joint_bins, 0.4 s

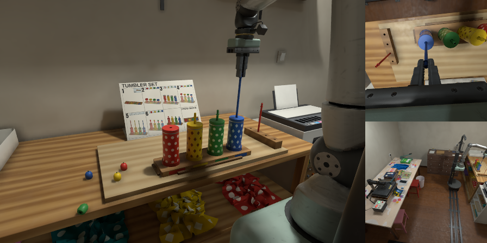R joints 2 4 -9 96 1 80 -10, 458 -74 345, 0 0 -100, 1 100 0, 7. Torso joints 468. Base. Camera -148 447 419, 86 -40 -33, -42 -91 1

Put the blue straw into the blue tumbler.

128 129 128 132 128 123 128 18 128 128 128 128
